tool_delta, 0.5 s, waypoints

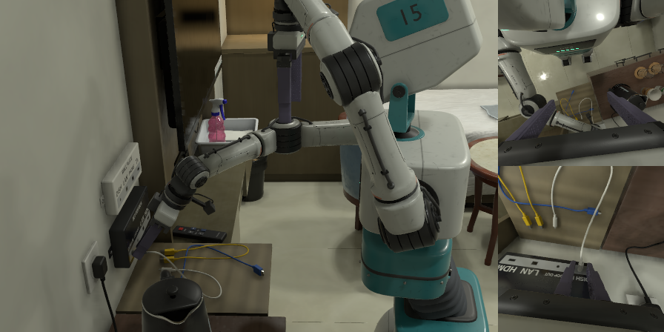R -298 774 1207, -57 82 4, -7 0 -100, 27. L 75 401 1176, 0 100 0, -23 0 -97, 128. Base. Camera 909, -2 42 91, 100 4 0

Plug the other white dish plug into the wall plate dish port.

R505492477500499500499 L500500500 B500500500
